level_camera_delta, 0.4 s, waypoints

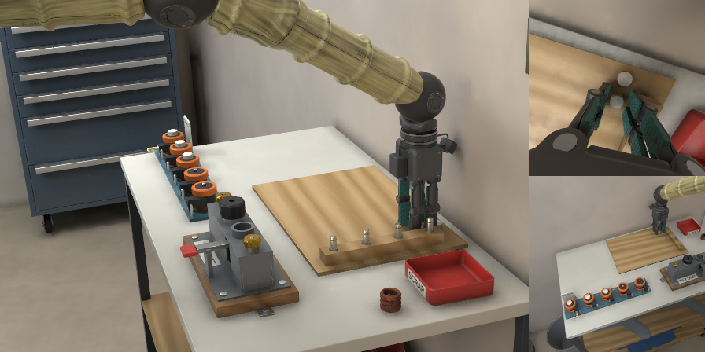R 240 654 1366, -1 100 0, 28 0 -96, 32. Camera 686, -2 38 93, 100 6 0

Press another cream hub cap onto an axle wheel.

R499502500500500500500
